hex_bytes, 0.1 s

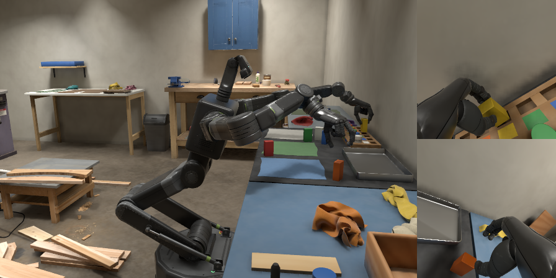R 470 321 1226, 20 97 -17, 74 -26 -62, 52, tips 15 13 124, 23 81 126, 6 80 125, -10 40 66, -21 39 60. L 827 364 1841, 21 98 -5, -96 22 17, 19, tips 17 -26 124, 24 -60 126, 6 -60 125, -10 -43 55, -22 -42 51. Base. Camera 459, 0 24 97, 100 2 0

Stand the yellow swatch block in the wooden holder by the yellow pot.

8008008008008008007428008008008008008008008008008008008008008008008007FD80E800800800F4C800800800800800800800800800800800800800800800800800800
